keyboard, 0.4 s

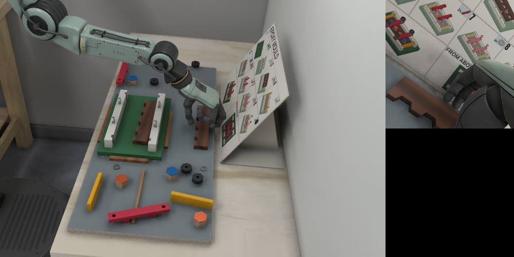R 85 845 1064, 0 100 0, 100 0 -6, 49, tips 19 22 149, 31 90 150, 8 90 150, -13 48 80. Base. Camera 892, 4 64 77, 100 -7 0

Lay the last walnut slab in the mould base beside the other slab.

> d3 f1 w7 x1
